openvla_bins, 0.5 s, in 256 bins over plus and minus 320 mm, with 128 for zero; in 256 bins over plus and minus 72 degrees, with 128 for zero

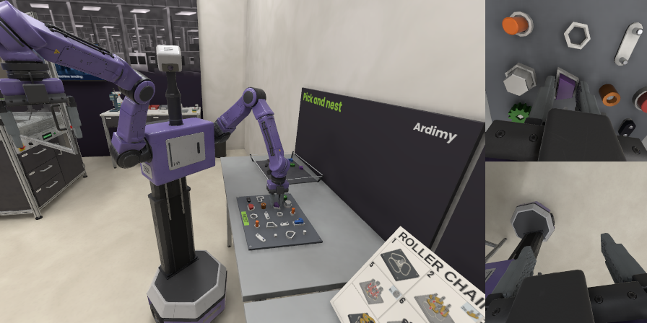R -437 -57 496, -1 92 39, -71 26 -65, 94. L 164 206 1074, -2 92 39, -99 5 -15, 32. Base. Camera 1515, 1 -92 -39

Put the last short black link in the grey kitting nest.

128 128 128 128 128 128 255 130 114 128 128 127 128 87 128 128 128
